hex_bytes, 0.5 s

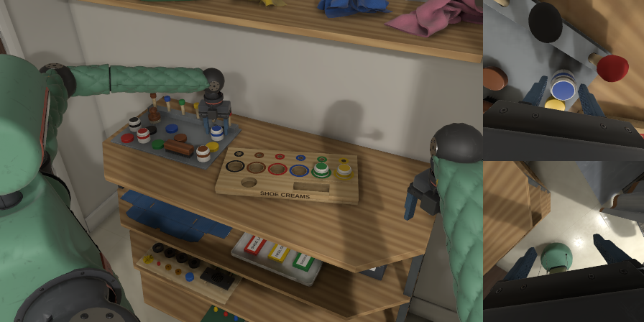R 355 693 646, 0 100 0, 55 0 -84, 110. L -140 933 1411, 0 100 0, 98 0 -18, 61. Camera 1773, -3 61 79, 100 5 0

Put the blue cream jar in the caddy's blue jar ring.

7FF8028008008008010007FB7FB8048007F5800A30
